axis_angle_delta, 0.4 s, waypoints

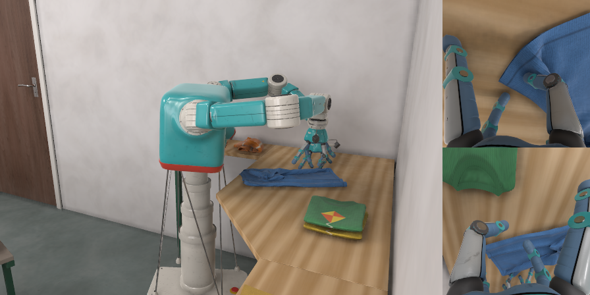R 461 -205 147, 0 -1 -100, -53 85 0, 35, tips 0 -24 123, 96 0 108, 0 24 123, -93 0 111. L 536 119 15, 3 -4 -100, 55 -84 5, 34, tips 0 24 123, 92 0 112, 0 -24 123, -96 0 108. Base. Camera 197 -1480 564, -6 96 -28, 100 6 0

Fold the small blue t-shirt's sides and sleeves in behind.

right gripper: 3.5; thumb: 0.0 0.0 0.0; index: 0.0 0.0 0.1; middle: 0.0 0.0 0.0; ring: -0.3 0.0 -0.2
left position: 0.1 0.1 -0.5; rotation: -0.30 -0.85 -0.44 0.1; gripper: 3.4; thumb: 0.0 0.0 0.0; index: 0.4 0.0 -0.4; middle: 0.0 0.0 0.0; ring: 0.0 0.0 0.1
base: 0.0 0.0 0.0
